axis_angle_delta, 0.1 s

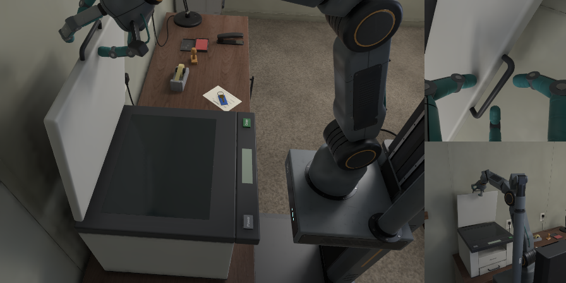R 668 89 654, 80 -1 -59, 59 0 80, 60, tips 0 -38 139, 32 18 139, -33 19 139. Camera 420 573 960, 2 -64 -76, -100 -6 2

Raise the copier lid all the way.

position: -0.6 0.0 0.1; rotation: -0.34 -0.94 0.06 0.4; gripper: 6.9; thumb: 0.0 -0.4 0.8; index: 1.0 0.6 0.8; middle: -1.0 0.6 0.8
